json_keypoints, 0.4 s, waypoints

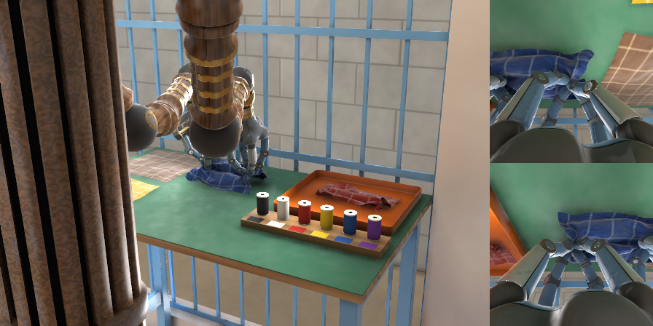R 705 75 40, 17 0 -98, 68 72 12, 0, tips 0 -5 176, 13 7 179, 1 14 171, -11 3 179. L 703 237 41, 18 0 -98, -70 70 -12, 0, tips 0 -1 176, 18 -2 177, -2 -14 174, -17 0 173. Base. Camera -643 -750 618, 80 50 -33, 52 -85 -2
{"right": {"points": [683.8, 75.0, 158.4, 697.8, 68.1, 39.0, 711.5, 82.4, 41.4], "thumb": [0.0, -4.6, 176.1], "index": [13.3, 7.5, 179.1], "middle": [0.8, 13.7, 170.6], "ring": [-11.0, 2.8, 179.4]}, "left": {"points": [681.8, 236.2, 159.0, 696.0, 243.6, 39.6, 710.1, 229.6, 42.1], "thumb": [0.0, -1.0, 175.7], "index": [18.3, -2.3, 177.2], "middle": [-1.6, -14.4, 174.2], "ring": [-17.2, 0.2, 173.1]}, "base": [0.0, 0.0, 0.000]}

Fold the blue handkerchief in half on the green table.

{"right": {"points": [685.4, 74.8, 163.2, 700.2, 68.1, 43.8, 713.8, 82.4, 46.4], "thumb": [0.0, 15.1, 162.2], "index": [-24.5, 0.0, 151.3], "middle": [0.3, -1.3, 161.1], "ring": [25.5, -0.4, 150.5]}, "left": {"points": [683.2, 236.8, 163.7, 698.6, 243.5, 44.5, 712.6, 229.5, 47.2], "thumb": [0.0, -20.2, 160.8], "index": [-14.9, -0.1, 154.5], "middle": [0.4, 10.6, 157.5], "ring": [3.5, -0.1, 159.4]}}
